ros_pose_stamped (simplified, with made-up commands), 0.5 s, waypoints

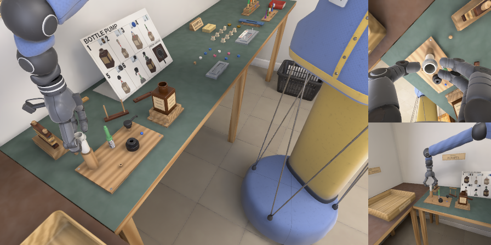R 960 -105 150, 0 0 -100, -12 -99 0, 39, tips 0 -31 159, 15 30 160, -15 30 160. Base. Camera 829 449 651, -25 -68 -69, -93 38 -3
pose: {position: {x: 0.9601, y: -0.1049, z: 0.1503}, orientation: {x: -0.998, y: 0.062, z: -0.002, w: 0.002}}
gripper: {position: 0.0386}
thumb: {thumb_x: 0.0000, thumb_y: -0.0311, thumb_z: 0.1587}
index: {index_x: 0.0152, index_y: 0.0300, index_z: 0.1599}
middle: {middle_x: -0.0152, middle_y: 0.0300, middle_z: 0.1599}
base: {forward: 0.0000, left: 0.0000, turn_left: 0.000}

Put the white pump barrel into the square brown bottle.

pose: {position: {x: 0.9599, y: -0.1052, z: 0.1484}, orientation: {x: -0.998, y: 0.062, z: -0.003, w: 0.001}}
gripper: {position: 0.0294}
thumb: {thumb_x: 0.0000, thumb_y: -0.0261, thumb_z: 0.1587}
index: {index_x: 0.0152, index_y: 0.0250, index_z: 0.1599}
middle: {middle_x: -0.0152, middle_y: 0.0250, middle_z: 0.1599}
